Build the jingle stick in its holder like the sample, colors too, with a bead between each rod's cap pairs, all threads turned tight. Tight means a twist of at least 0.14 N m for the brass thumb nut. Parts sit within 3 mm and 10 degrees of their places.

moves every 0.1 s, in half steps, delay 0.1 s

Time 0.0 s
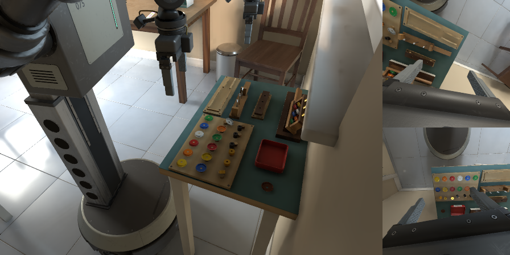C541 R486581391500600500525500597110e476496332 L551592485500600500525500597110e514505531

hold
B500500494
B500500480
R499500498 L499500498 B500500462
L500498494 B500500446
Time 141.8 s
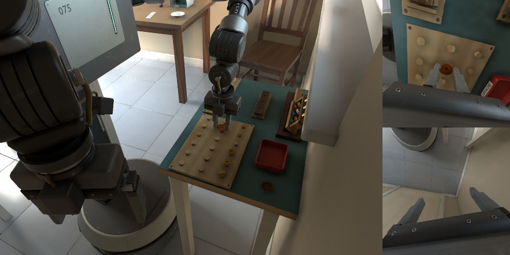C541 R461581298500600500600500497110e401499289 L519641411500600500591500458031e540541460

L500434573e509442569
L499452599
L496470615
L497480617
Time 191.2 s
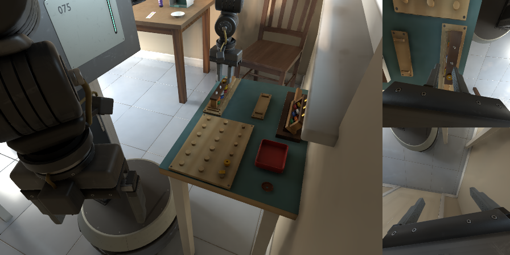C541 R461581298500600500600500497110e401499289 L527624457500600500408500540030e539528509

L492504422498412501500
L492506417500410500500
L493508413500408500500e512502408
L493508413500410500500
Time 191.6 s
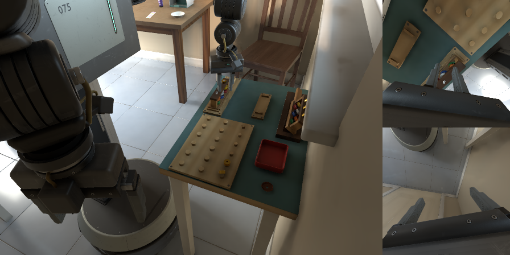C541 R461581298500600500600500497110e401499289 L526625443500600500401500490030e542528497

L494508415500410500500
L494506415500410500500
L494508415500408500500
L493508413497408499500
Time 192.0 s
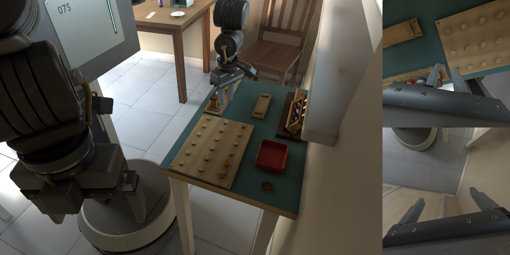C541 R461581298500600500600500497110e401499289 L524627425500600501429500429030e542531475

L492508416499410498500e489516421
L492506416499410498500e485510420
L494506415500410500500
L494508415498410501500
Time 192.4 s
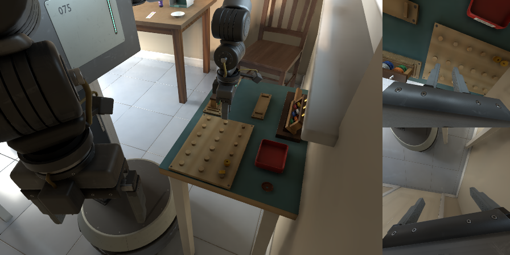C541 R461581298500600500600500497110e401500289 L522628408500600500481500402030e540534460

L494508415500410500500e474504420
L492508417500412500500e470502420
L495506419499412498500e470508426
L493508424499410498500e471514434
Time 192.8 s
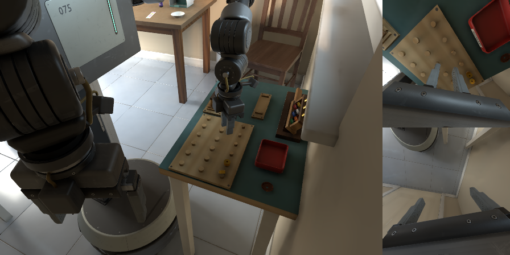C541 R461581298500600500600500497110e401499289 L521630392500600501540501408030e534536445

L495510429499412498500e467508435
L495512436498414501500e469518445
L496514439498424501500e468526450
L496520444500440500500
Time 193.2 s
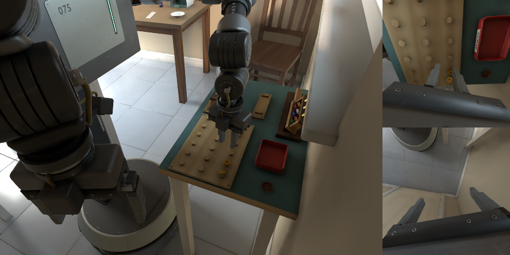C541 R461581298500600500600500497110e401500289 L520632379500600500583500445030e528539434

L496524455499466498500
L496530472
L499520485
L500508496
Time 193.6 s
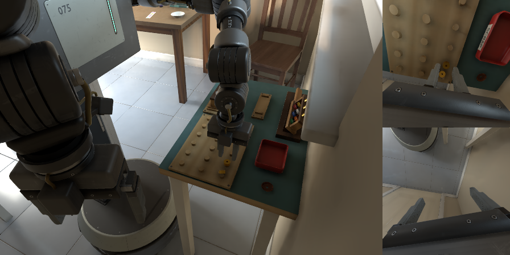C541 R461581297500600500600500497110e401499289 L519637372500600500591500458030e524544428

hold
hold
hold
L500510500
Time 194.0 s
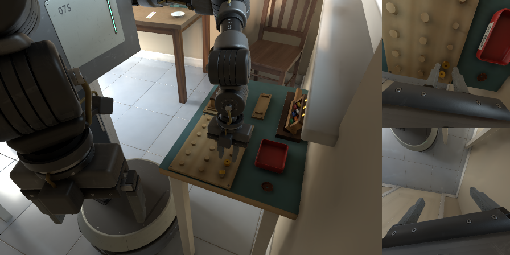C541 R461581298500600500600500497110e401499289 L519637372500600500591500458030e524544428

L500522500
L498530501
L499530503
L501518502
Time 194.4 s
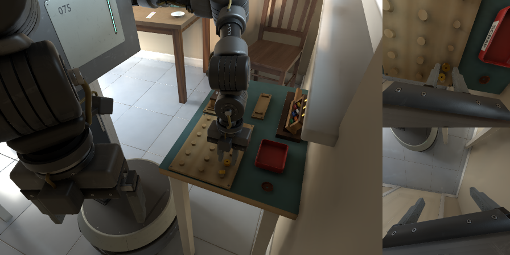C541 R461581298500600500600500497110e401499289 L519642372500600500591500458030e523547427

hold
L500500500
L498500501501500502470
hold
hold
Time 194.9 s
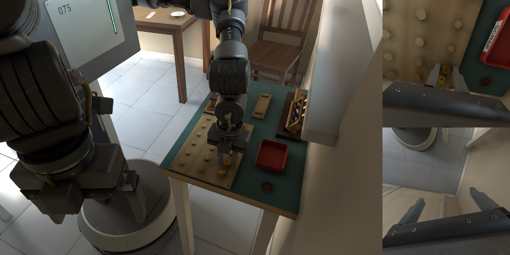C541 R461581298500600500600500497110e401499289 L519643372500600500590500457029e523548427

hold
hold
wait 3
L501484504
L502468510
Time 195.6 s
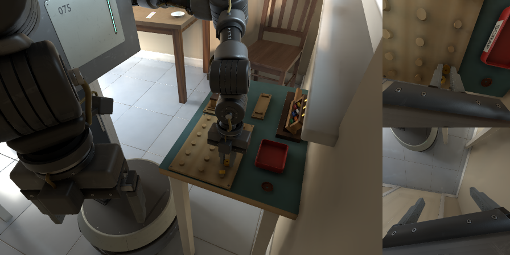C541 R461581298500600500600500497110e401499289 L519643372500600500590501457019e524548427

L503450535
L502446563e541444557
L504452590e549438580
L504466607500500500500e550450592
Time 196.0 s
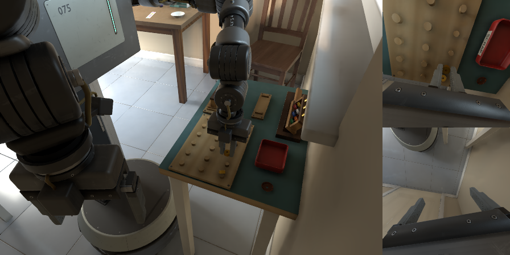C541 R461581297500600500600500497110e401499289 L520634380500600500590500457019e530538437

L503480616e546474598
L504486618e544482605
L505490620e538488607
L504488618e529484605
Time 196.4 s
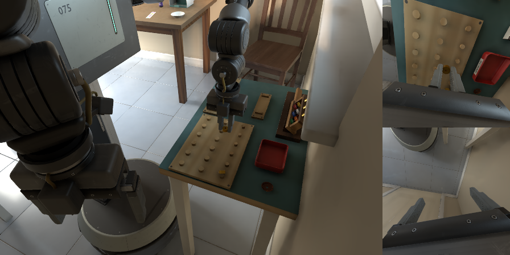C541 R461581298500600500600500497110e401499289 L521630402500600499591499457019e539534457

L503490621
L504488618
L504488618
L506490618
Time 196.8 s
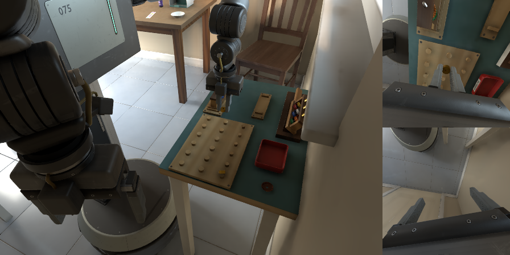C541 R461581298500600500600500497110e401500289 L522628425500600499590500457019e543532478

L505490616
L503490616e491490617
L503494610
L503500604
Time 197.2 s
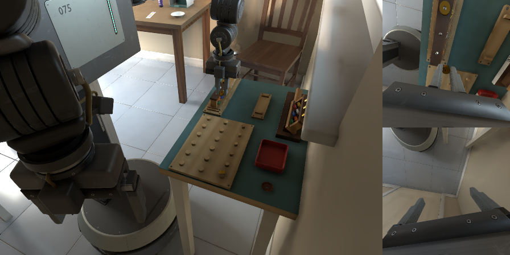C541 R461581298500600500600500497110e401499289 L523626444500600500591500457019e542531496

L503512576
L503518548
L501516521
hold
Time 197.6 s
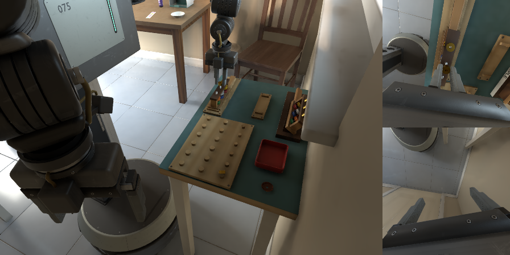C541 R461581298500600500600500497110e401499289 L523627460500600500590500457019e539533513

hold
hold
hold
hold
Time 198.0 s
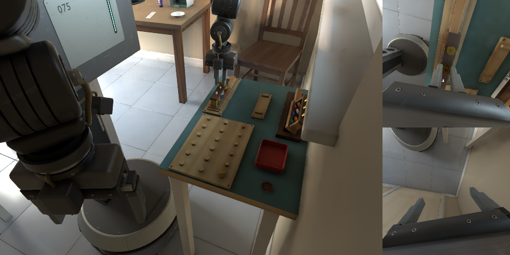C541 R461581298500600500600500497110e401499289 L523629461500600500590500457019e539534514

L499502498
L499504498
L499506498
L500508500
L500508500
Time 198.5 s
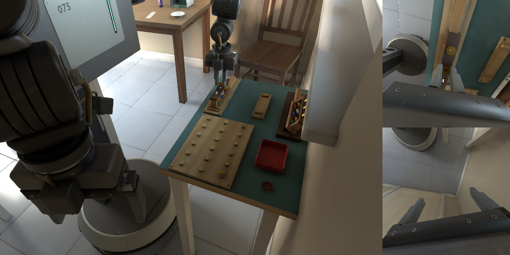C541 R461581298500600500600500497110e401499289 L523629461500600500590500457019e539535513

L500508500
L500508500
L500508500
L500504500
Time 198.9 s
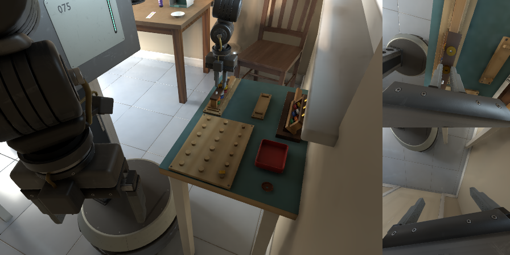C541 R461581298500600500600500497110e401499289 L523631461500600500590500457019e539536513

L500500500
hold
hold
hold
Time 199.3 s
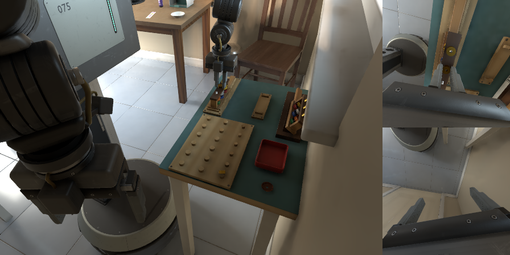C541 R461581298500600500600500497110e401499289 L523631461500600500590500457019e539536513

hold
hold
L500498500
L500494500
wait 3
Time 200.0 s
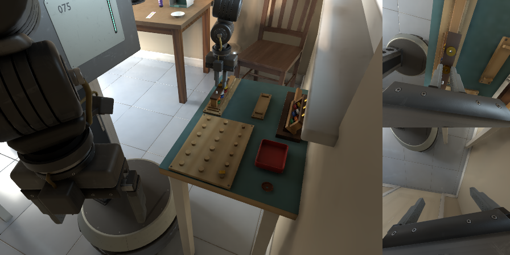C541 R461581298500600500600500497110e401499289 L523630461500600500590500457019e539535513

L500502500
L500504500
L500504500
hold
hold
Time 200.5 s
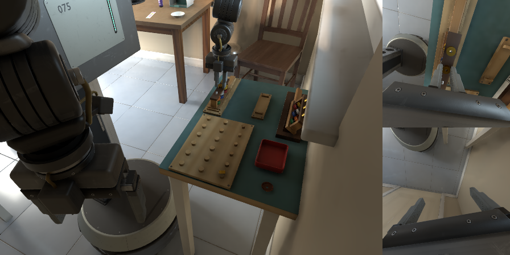C541 R461581298500600500600500497110e401499289 L523631461500600500590500457019e539536513

L500500500500548500500
L500500500500596500500
L500500500500624500500e500500500
L500500500500628500500
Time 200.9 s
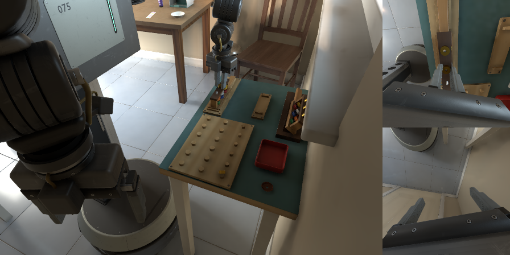C541 R461581298500600500600500497110e401499289 L523631461500600500559500419019e539536513

L500500500500628500500
L500500500500628500500e500498500
L499500498500628500500
L499500498500628500500
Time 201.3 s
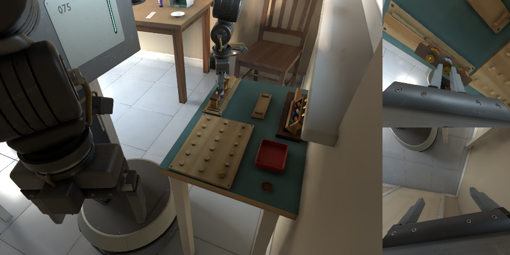C541 R461581298500600500600500497110e401499289 L523631461500600500478500402019e539536513

L499500498500628500500e501498497
L500500500500628500500
L499500498499628498500
L499500498500628500500e501500497
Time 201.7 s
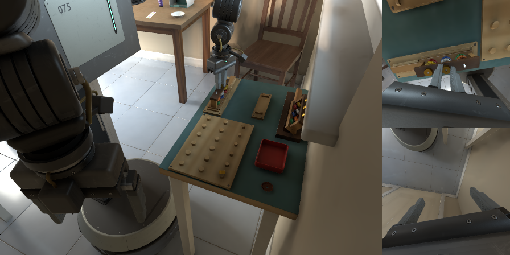C541 R461581298500600500600500497110e401499289 L523631461500600500412500452019e539536513

L499500498500630500500
L499500498500628500500
L498500501500628500500e500498500
L498500501500628500500
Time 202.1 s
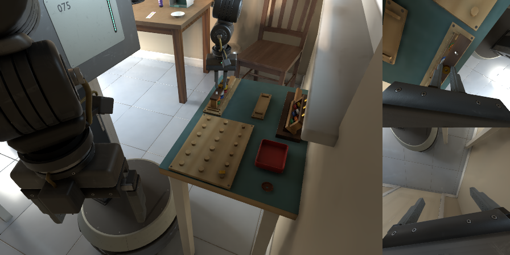C541 R461581298500600500600500497110e402499289 L523631461500600500403500525019e539536513

L498500501500630500500
L498500501500630500500e500502504
L498500501500628500500
L498500501500620500510e500494500
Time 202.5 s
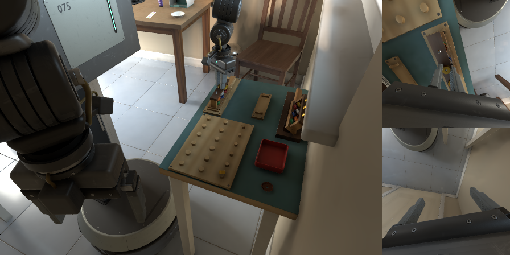C541 R461581298500600500600500497110e401499289 L523631461500600500466500594019e539536513

L500500500500578500508
L500500500500524500500
L500500500500454500500
L500500500499404503500
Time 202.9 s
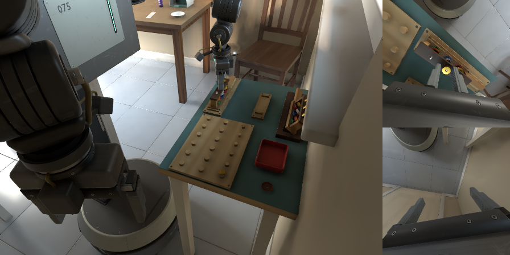C541 R461581298500600500600500497110e401499289 L523631461501600500488500599027e539536513

L500500500499376503500
L500500500500370500500e501500502
L500500500500370500500
L500500500500370500500e500496500
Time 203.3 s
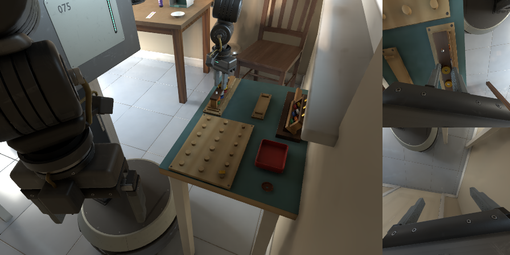C541 R461581298500600500600500497110e401499289 L523631461500600500418500558027e539536513

L500500500500370500500
L500500500500368500500
L500500500500368500500e500498496
L500500500500368500500
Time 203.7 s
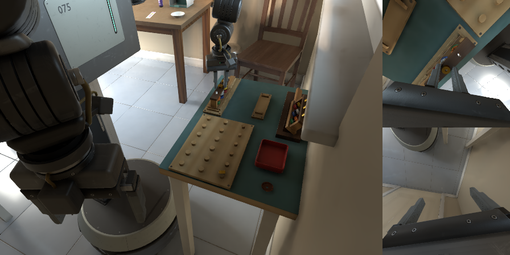C541 R461581298500600500600500497110e401499289 L523631461500600500403500474027e539536513

L500500500500370500500
L500500500500370500500
L500500500500370500500e501500502
L500500500500370500500
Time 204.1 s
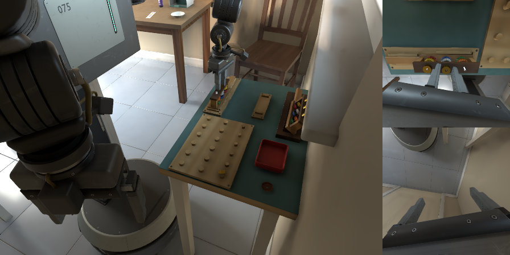C541 R461581298500600500600500497110e401499289 L523631461500600500448500415027e539536513

L500500500500370500500e501492497
L500500500500370500500
L500500500500368500500
L500500500500368500500
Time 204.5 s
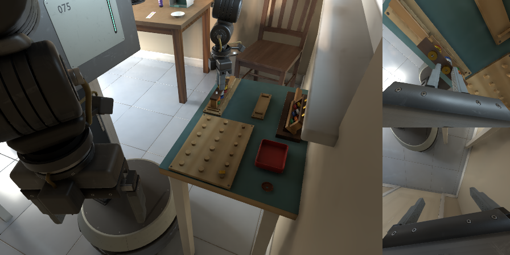C541 R461581298500600500600500497110e401499289 L523631461500600500541500409027e539536513

L500500500498368501500e499498503
L500500500498368501500
L498498501501370502500
L498498501501368502500
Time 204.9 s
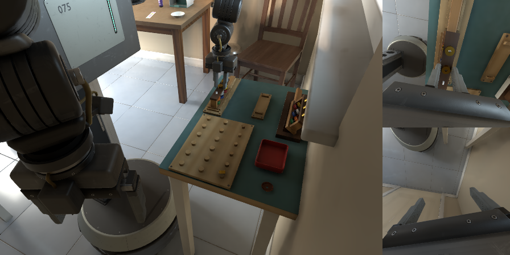C541 R461581298500600500600500497110e401499289 L523631461500600499593499463027e539536513

L500500500500370500500e500498496
L500500500500370500500
L500500500500370500500
L500500500500378500485
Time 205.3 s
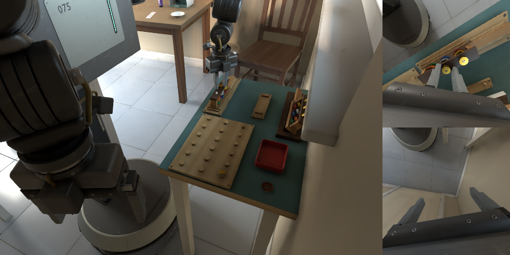C541 R461581298500600500600500497110e401499289 L523631461500600500583500556027e539536513

L500500500500418500500
L500500500500462500500
hold
hold
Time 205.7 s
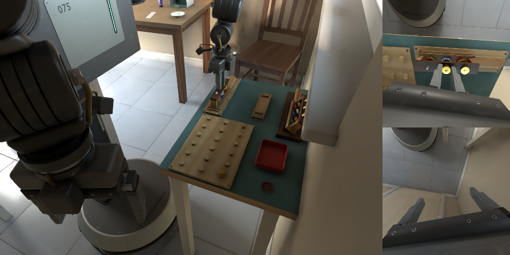C541 R461581298500600500600500497110e401499289 L523631461500600500557500582019e539537513

L500500500500500500500
L500500500500500500492
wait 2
L500500500500548500500e501494502
L500500500500596500500
L500500500500626500500
L500500500500632500500e500498500
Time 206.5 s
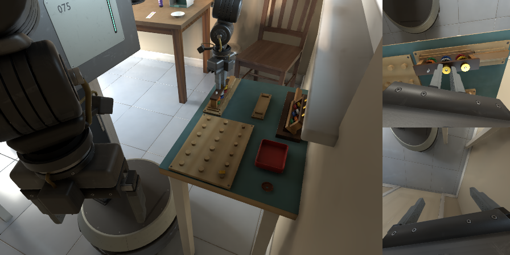C541 R461581298500600500600500497110e401499289 L523631461500600500578500563019e539536513

L500500500500632500500
L500500500500632500500
L500500500500630500500e500500500
L500500500500632500500
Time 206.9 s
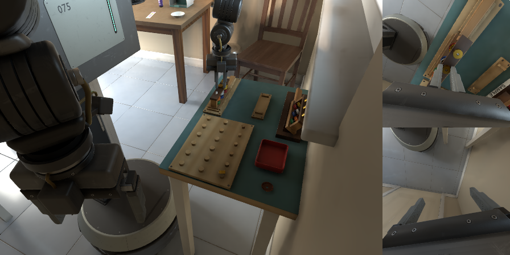C541 R461581298500600500600500497110e401499289 L523631461500600500595500470019e539536513

L500500500499632498500
L500500500499632498500e500496500
L500500500500632500500
L500500500500632500500
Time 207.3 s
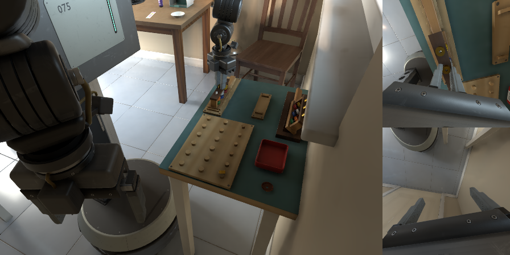C541 R461581298500600500600500497110e401499289 L523631461500600500538500408019e539536513

L500500500500632500500
L500500500499632498500e500498500
L500500500499632498500
L499500498499632498500
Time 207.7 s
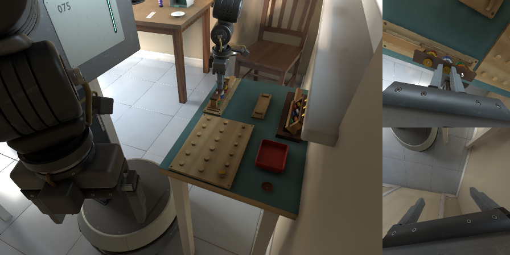C541 R461581298500600500600500497110e401499289 L523631461500600500453500412019e539536513

L499500498500632500500e500498496
L500500500500632500500
L500500500500630500500
L500500500500630500500e500498500
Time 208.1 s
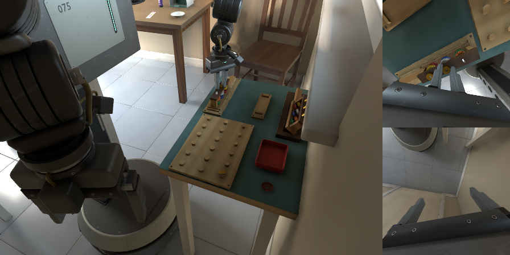C541 R461581298500600500600500497110e401499289 L523631461500600500402500479019e539536513

L499500498500632500500
L499500498500632500500
L499500498500632500500
L500500500500632500500e500498500
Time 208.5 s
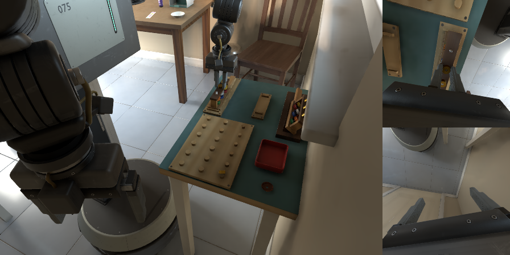C541 R461581298500600500600500497110e401499289 L523631461500600500415500553019e539536513

L500500500500632500500
L500500500500622500510
L500500500500580500508
L500500500500524500500
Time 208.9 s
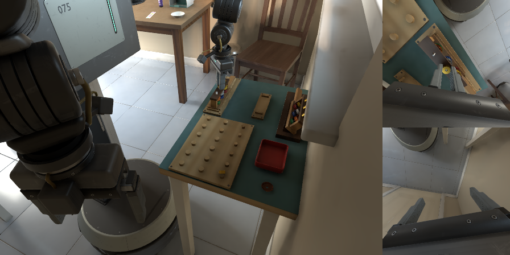C541 R461581298500600500600500497110e401499289 L523631461500600500493500600021e539536513

L500500500500456500500e501496502
L500500500500406500500
L500500500500378500500
L498500501500370500500e500498500
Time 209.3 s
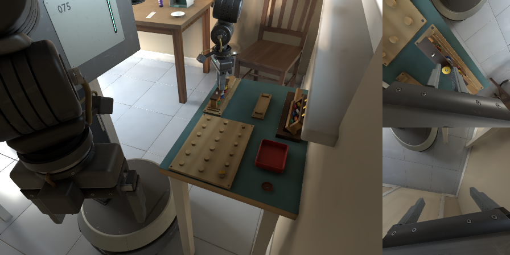C541 R461581298500600500600500497110e401499289 L523631461500600500470500596027e539536513

L498500501500368500500
L500500500500368500500
L500500500500368500500e499502498
L500500500500368500500
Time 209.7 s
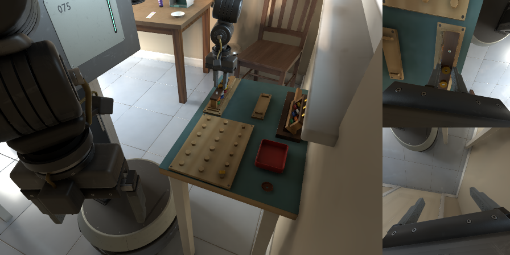C541 R461581298500600500600500497110e401499289 L523631461500600500408500539027e539536513

L500498500500370500500
L500498500500370500500e500494500
L500500500500370500500
L499500498500368500500
